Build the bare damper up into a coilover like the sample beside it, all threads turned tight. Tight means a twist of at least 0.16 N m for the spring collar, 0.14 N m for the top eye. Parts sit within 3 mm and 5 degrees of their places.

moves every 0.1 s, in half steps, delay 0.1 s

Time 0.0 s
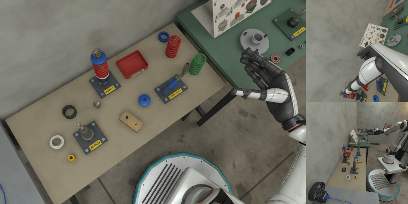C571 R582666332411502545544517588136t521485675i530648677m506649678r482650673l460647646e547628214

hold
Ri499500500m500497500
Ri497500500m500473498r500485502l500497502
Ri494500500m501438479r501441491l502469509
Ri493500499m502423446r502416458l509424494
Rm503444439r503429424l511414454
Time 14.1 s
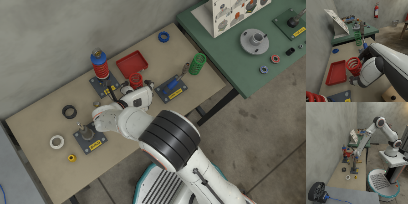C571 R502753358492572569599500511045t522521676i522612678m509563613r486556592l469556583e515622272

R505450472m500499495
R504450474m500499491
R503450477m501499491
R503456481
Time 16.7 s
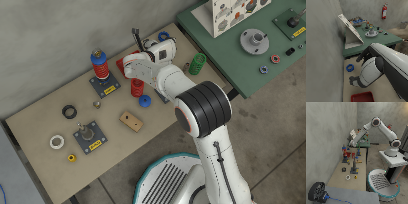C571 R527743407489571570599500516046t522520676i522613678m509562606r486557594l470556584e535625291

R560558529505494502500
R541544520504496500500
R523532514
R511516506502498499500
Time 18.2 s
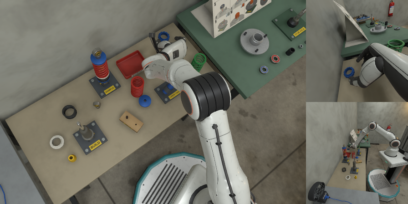C571 R540759418485568571598500522046t522520676i522613678m509562606r486557594l470556584e540636301

R491536536
R492532534
R494526526
R497518519
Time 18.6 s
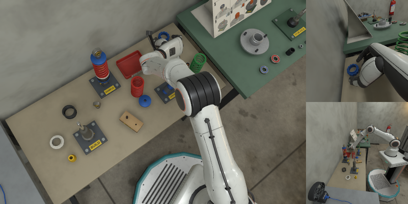C571 R538767426485569571598499521046t522520676i522613678m509562606r486557594l470556584e539647306

R497512514
R499506507
R500502500
Rt498500500i499501500
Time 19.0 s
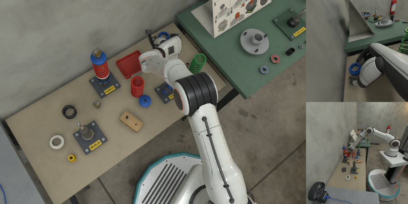C571 R537769429484568571598500522046t522520676i522613678m509562606r486557594l470556584e539651308

hold
Rt498503500i499498500
Rt499509500i500492500
Rt499512500i500488500
Rt499501500i500498500
Rt499505499i500495499m500500498r500501498l500500499
Rt499513498i501488498m500499495r500500496l501500496
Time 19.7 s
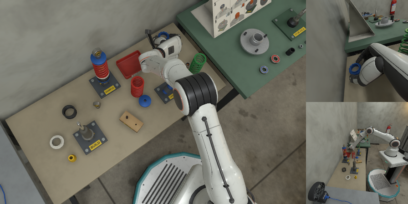C571 R537769429485568571598499522035t523528677i522606678m509562606r486557594l470556584e539651308

Rt500519497i502483497r500500496
Rm500500495r500500496l501501496
Rt500518497i502483497m500500495r500500496l501501496
Rr500500496
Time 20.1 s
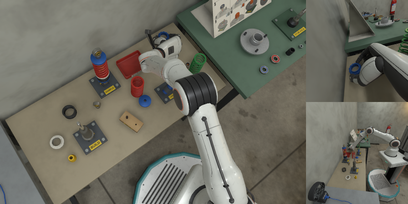C571 R537769429484568571598500522032t523530676i522604677m509561600r486557589l470556580e538651308

Rm500500496r500501496l500501497
R501498497500500500500m500500496r500501496l500501497
R501482497
R500464494m500500496r499501496l500501497
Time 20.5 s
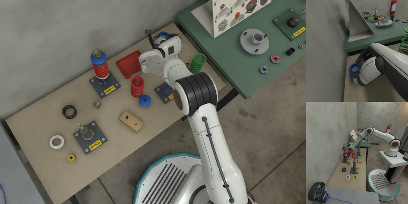C571 R537769429484568571598500522032t523530676i522604677m509562595r487557584l470557576e539651308

R491452480500498500500
R479452461500494500500m500501497r499502498l500501498
R465450443500492500500
R458446431500490500500m500502498r500502499l500501499
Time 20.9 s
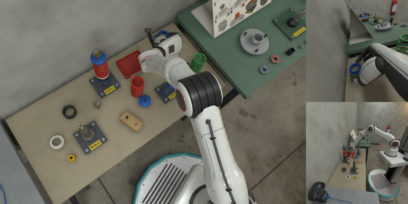C571 R535761425483568571597500524032t522530676i522604677m509562591r486558581l469559573e539643304

R456444425500488500500
R455446424500488500500t502518497r500502499
R452448422500488500500
R450448421500488500500
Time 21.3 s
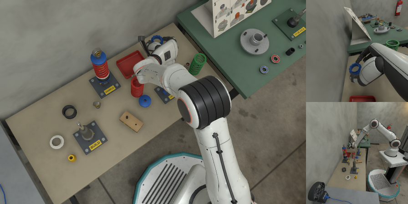C571 R525750409477568570595500531033t522530676i522604677m509564589r486560580l469560572e536627294

R451448425500486500500
R453448424500486500500
R452448422498486501500
R450450423498486501500
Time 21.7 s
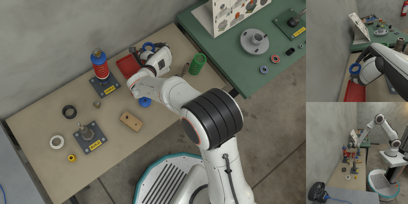C571 R514738392471568567592499540032t522530676i522604677m509564589r486561580l469560572e536615280

R450450423500486500500
R452452422500486500500
R450450423500484500500
R451452425498484501500t503517497i501482497
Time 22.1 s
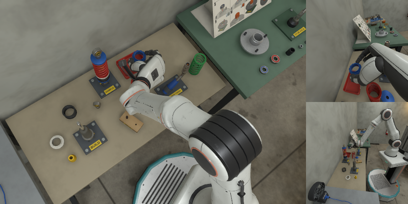C571 R503728375465568564587499549032t522530676i522604677m509564589r486561580l469560572e538605266

R450452423499484503500
R450450421499484503500
R448452422500484500500
R448454422500484500500
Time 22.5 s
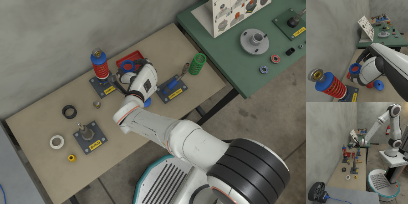C571 R492717358457568560581500558033t523530677i521604678m509564589r486561580l469560572e543598252

R448454422498484501500
R448456422498484501500
R448458422498484501500
R447458420498484501500
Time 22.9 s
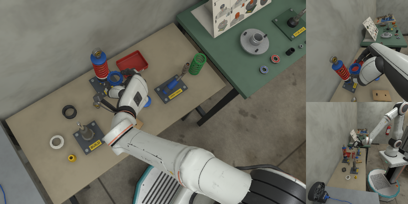C571 R481707341452568555575499567033t523530677i521604678m509564589r486561580l469560572e550594240

R446460423498484501500
R445460421501482502500
R445464421499482503500
R445468421498482501500
